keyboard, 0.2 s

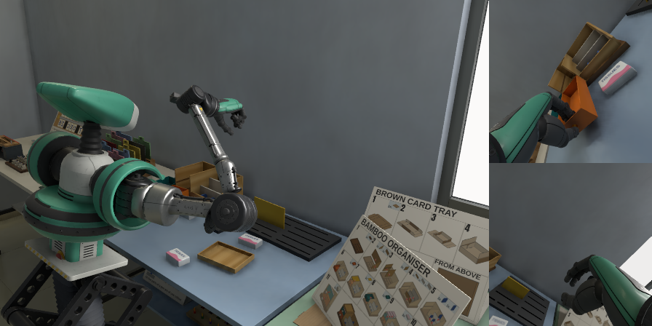R -27 350 1316, 33 87 37, 57 -50 65, 18, tips 15 30 124, 24 63 125, 7 63 125, -10 41 66, -21 39 59. L -379 780 1719, -5 90 43, -57 33 -76, 3, tips 15 -36 125, 24 -53 125, 7 -56 125, -10 -43 56, -22 -41 51. Base. Camera 1605, 0 33 94, 100 -1 0

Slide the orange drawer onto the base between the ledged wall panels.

L> a4 r3 w6 j1 x3
